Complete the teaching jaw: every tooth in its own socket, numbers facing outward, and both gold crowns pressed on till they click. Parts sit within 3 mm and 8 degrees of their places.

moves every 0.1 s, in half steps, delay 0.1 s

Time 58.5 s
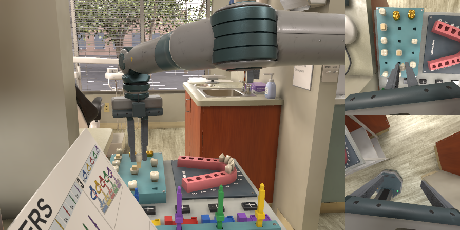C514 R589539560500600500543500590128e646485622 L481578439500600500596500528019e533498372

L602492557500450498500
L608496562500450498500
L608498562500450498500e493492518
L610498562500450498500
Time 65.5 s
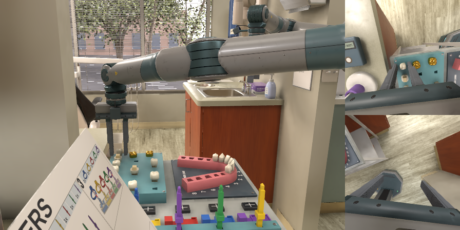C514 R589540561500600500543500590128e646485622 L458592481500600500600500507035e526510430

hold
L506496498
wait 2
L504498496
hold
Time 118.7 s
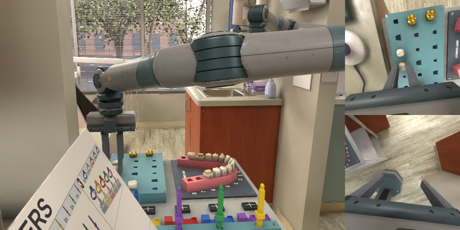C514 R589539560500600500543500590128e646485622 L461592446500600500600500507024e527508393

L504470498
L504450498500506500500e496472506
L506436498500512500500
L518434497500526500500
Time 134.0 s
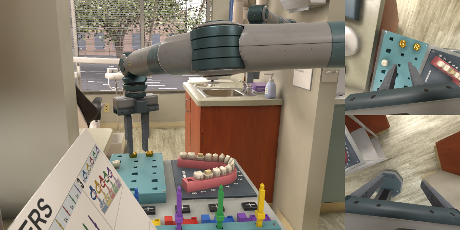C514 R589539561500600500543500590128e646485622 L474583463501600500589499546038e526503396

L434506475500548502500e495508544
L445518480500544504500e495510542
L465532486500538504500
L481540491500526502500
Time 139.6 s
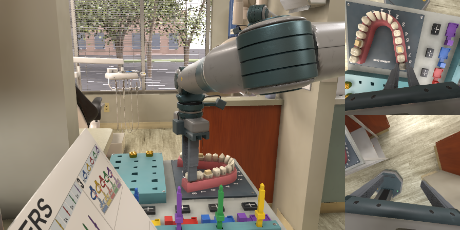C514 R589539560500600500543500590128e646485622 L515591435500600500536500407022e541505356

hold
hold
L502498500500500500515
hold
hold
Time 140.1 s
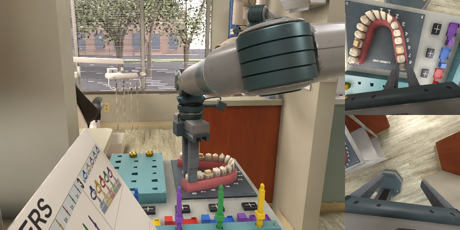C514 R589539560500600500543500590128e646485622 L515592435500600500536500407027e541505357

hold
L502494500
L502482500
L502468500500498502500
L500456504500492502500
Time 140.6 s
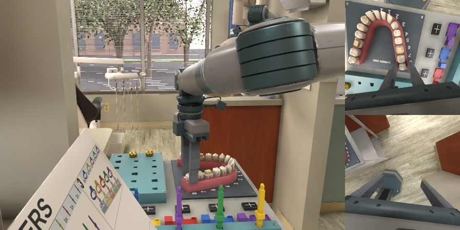C514 R589539560500600500543500590128e646485622 L515591435500600500536500407037e541505357

L495452512500482500500
L484460529500470500500
L471472544500460500500e471488548
L462484557500452500500e464492564
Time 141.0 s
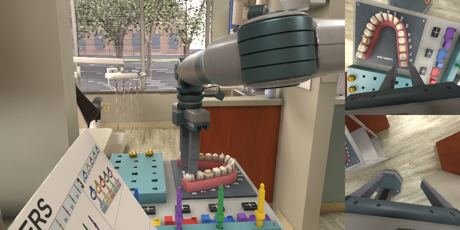C514 R589539560500600500543500590128e646485622 L514584437500600500544500410037e541503357

L455492567500450500500e461494571
L455496571500450500500
L455498573500450500500
L455498573500452500500
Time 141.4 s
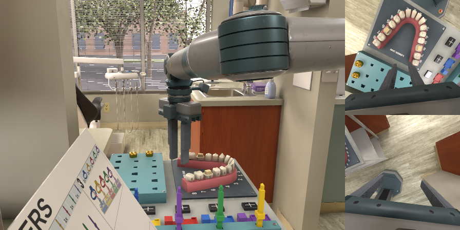C514 R589540560500600500543500590128e646485622 L507583448500600500567500426037e535501368

L453498573500452502500
L453498571500452502500
L453498571500450502500
L455498571500450502500
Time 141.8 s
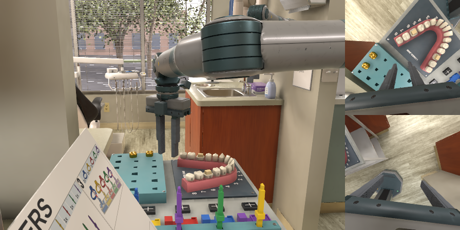C514 R589539560500600500543500590128e646485622 L499583460500600500585499448037e529502381

L455498571500450502500
L453498573500450502500e482502593
L453500571502450502500e484502593
L458512563502452502500
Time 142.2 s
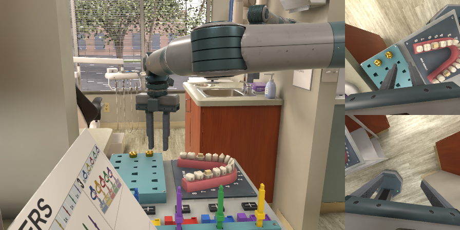C514 R589539561500600500543500590128e646485622 L491583472501600499597499475037e526503395

L466524552500454502500
L478530535500462500500
L487524521500472502500
L495514510502484502500
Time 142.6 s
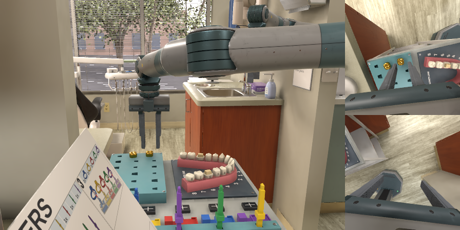C514 R589540561500600500543500590128e646485622 L484586481501600499600499501037e524505407

L500506502502492502500
hold
hold
hold
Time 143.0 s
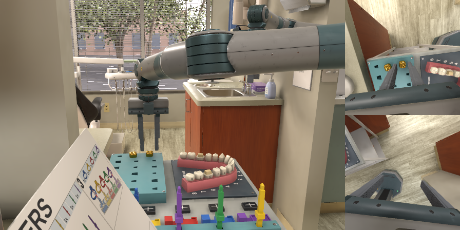C514 R589539561500600500543500590128e646485622 L483588483500600500600500509037e524506409

L502504500500502500500
L502512500
L502518498
L500520498
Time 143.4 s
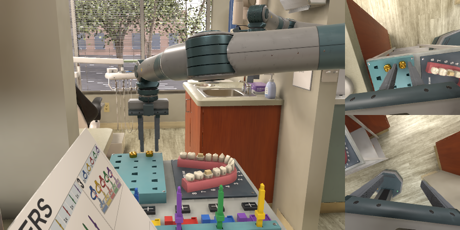C514 R589540561500600500543500590128e646485622 L483590483500600500600500508037e524507409

L500518498
L502514500
hold
hold
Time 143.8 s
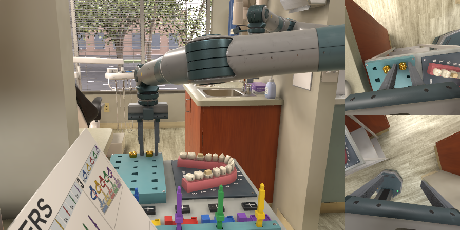C514 R589540561500600500543500590128e646485622 L483593483500600500600500508037e525509409

L502498498
L502498498500500500482
hold
hold
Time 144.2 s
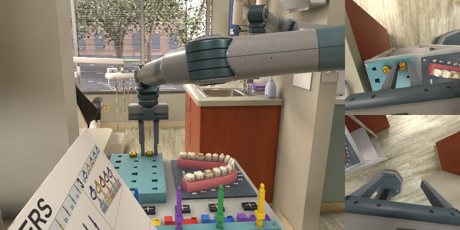C514 R589540561500600500543500590128e646485622 L483593483500600500600500508023e525509409

L502498498500500500492
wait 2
L502498500500500500504
L502496500500500500509
L502484500
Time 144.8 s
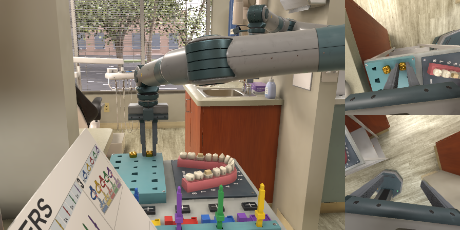C514 R589540561500600500543500590128e646485622 L483593483500600500600500508023e525509409

L502470498
L502456498500496500500
L506450496500488500500
L514452495500476500500e498474494
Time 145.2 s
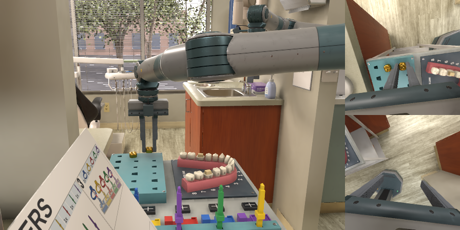C514 R589540561500600500543500590128e646485622 L483589483500600500600500509024e525507409

L526460494500464500500e501474484
L545474489500456500500
L559484486500452500500
L569494483500450498500
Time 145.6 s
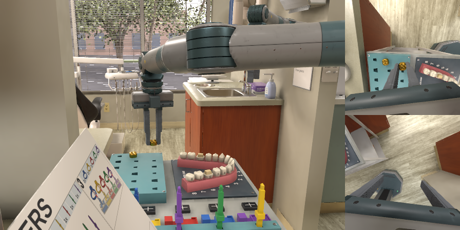C514 R589539561500600500543500590128e646485622 L488582482500600500596500529024e525503406

L571496481500450498500
L571498483500450498500
L571498483500450498500
L571498483500450498500e504494474
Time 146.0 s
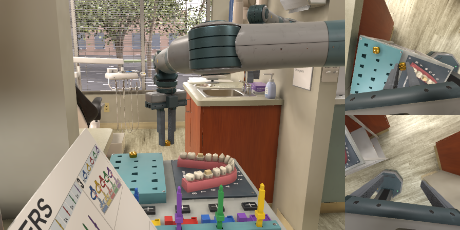C514 R589539561500600500543500590128e646485622 L499582479499600500583500556024e525503399

L571498483500450498500e504494478
L573498483500450498500
L573498483498450498500
L571498483500452498500
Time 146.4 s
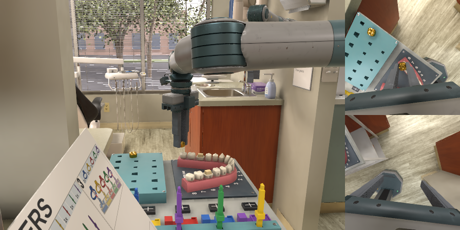C514 R589540561500600500543500590128e646485622 L511582476500600500564500577024e526502394

L569498485500452498500
L563504484500450498500
L555508488500452498492
L539518491500458500500
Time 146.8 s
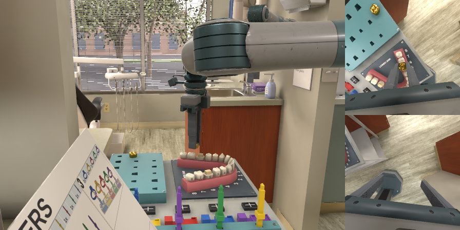C514 R589539561500600500543500590128e646485622 L522582474500600500539500592024e527502390

L524522494500468500500
L512522497500480500504
L506516498
hold
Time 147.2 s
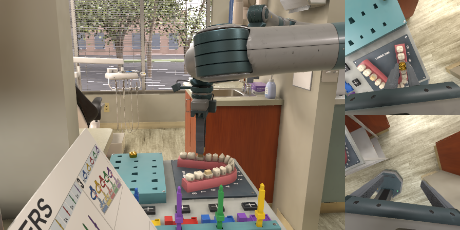C514 R589540561500600500543500590128e646485622 L526586473500600500522500597023e527505389

L502502498500500500500
hold
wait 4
L500500500
L500502500
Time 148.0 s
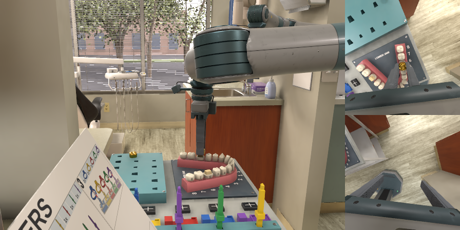C514 R589540561500600500543500590128e646485622 L526587473500600500522500598023e527506389

L502508500
L502510500
L502512500
L502512498
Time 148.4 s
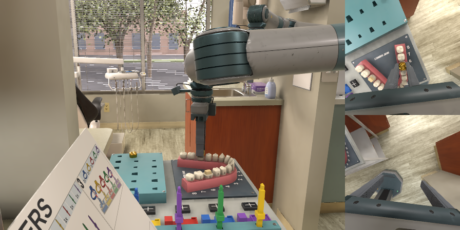C514 R589540561500600500543500590128e646485622 L526588473500600500522500598023e527506389

L502512498
L502512498
hold
hold
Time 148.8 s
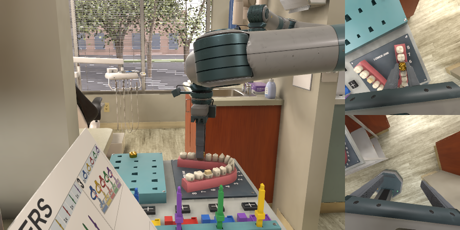C514 R589539561500600500543500590128e646485622 L526590473500600500522500598023e527507389

hold
L502504498
L502500498500500500514
hold
hold
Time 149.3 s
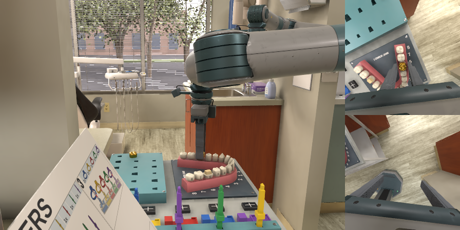C514 R589540561500600500543500590128e646485622 L526590473500600500522500598037e527507389

hold
L502494498
L502486500e497486508
L500478500e498482504
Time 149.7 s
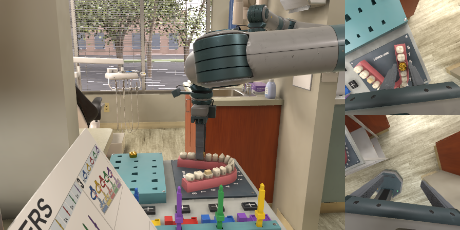C514 R589539561500600500543500590128e646485622 L526590473500600500522500598037e528507389

L498466500500508500500
L490462499500516500500
L468466504500530500500
L443476508500540500500
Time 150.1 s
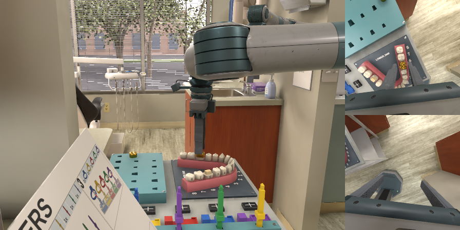C514 R589539561500600500543500590128e646485622 L525585473500600500527500596037e527504389

L415486512500546500500
L397494513500550500500
L385498514500550500500
L383498514500550502500e491502549
